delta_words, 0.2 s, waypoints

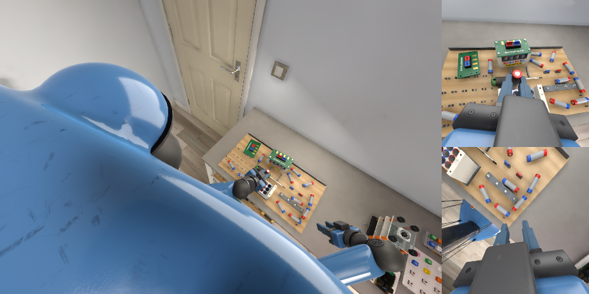R 444 718 4, -6 95 32, 98 0 18, 30. L 228 730 244, 67 56 49, 57 4 -82, 17. Base. Camera 874, 0 88 48, 100 0 0

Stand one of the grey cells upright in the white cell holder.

R right 0 L right 15 down 12 near 26 cw 5 tipright 4 close 17 B500500500
